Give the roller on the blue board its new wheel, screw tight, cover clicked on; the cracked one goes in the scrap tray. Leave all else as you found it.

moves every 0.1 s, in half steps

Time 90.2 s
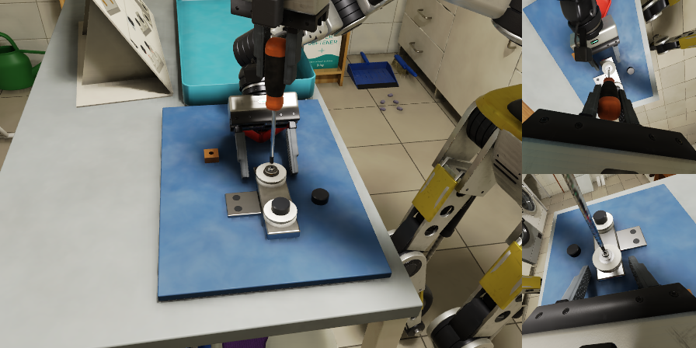C541 R505627397511563423401501486068e543598496 L505582395500600500589500455029e559535347

R498498501500500500460
R498498501500500500460
R500500500501500502460
R500500500500500500490
R500500500500500500490
R500500500500500500490
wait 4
L500502500
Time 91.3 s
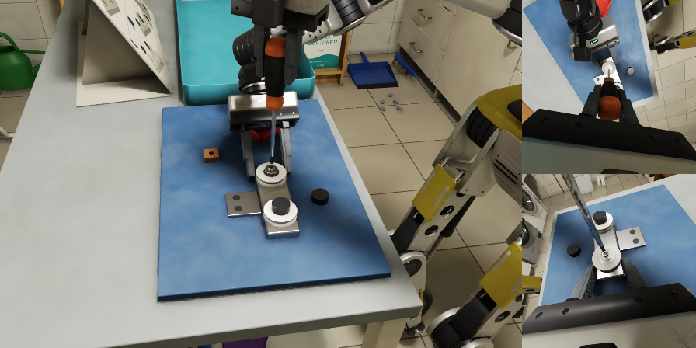C541 R505627397511563423401501486048e543598496 L505582395500600500589500455029e559535347

L500506500
L500512500
L500516500500508500500
L500512500500546500500
L500506500500586500500
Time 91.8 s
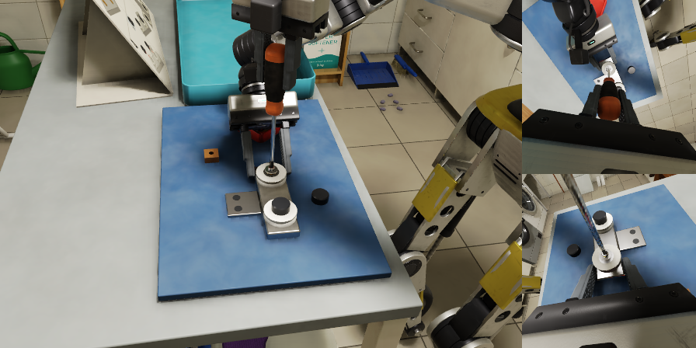C541 R505627397511563423401501486048e543598496 L505584395500600500582500443029e559536347

L498506501500606500500
L498504501500610500500
L500504500500610500500
L500504500500610500500
L500504500500610500500
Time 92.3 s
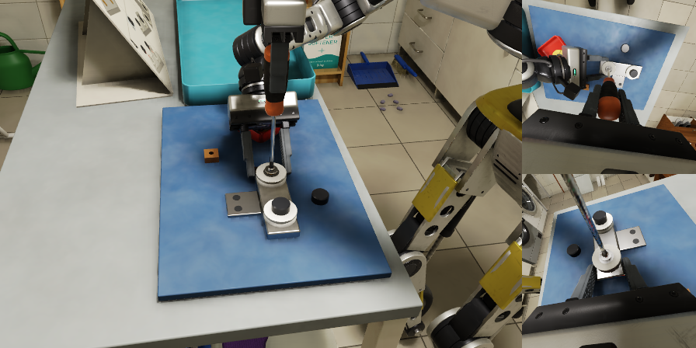C541 R505627397511563423401501486048e543598496 L505584395500600499506499400029e559537347

L500504500499610498500
L500504500499610498500
L501504502500610500500
L500504500500610500500
L500504500500610500500
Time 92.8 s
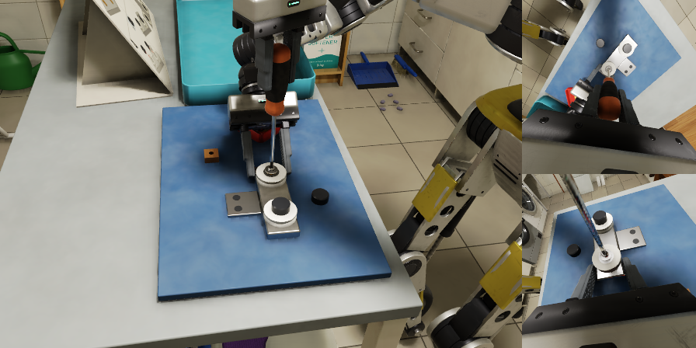C541 R505627397511563423401501486048e543598496 L505584395499600499413499451029e559538347

L500504500499610498500
L500504500499610498500
L500504500500610500500
L502504499500610500500
L500504500500610500500
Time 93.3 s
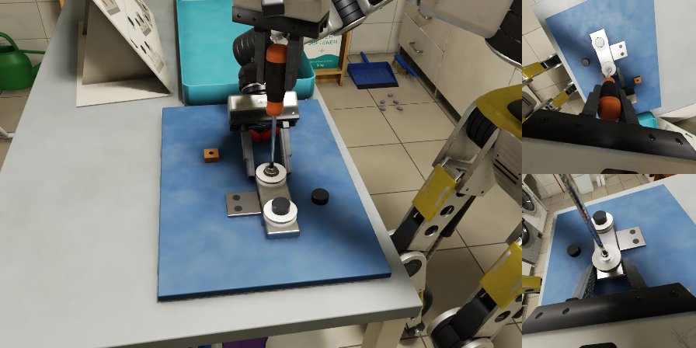C541 R505627397511563423401501486048e543598496 L505584395499600499408499539029e559539347

L500504500499610498500
L500504500499610498500
L500504500500610500500
L500504500500610500500
L500502500500604500500
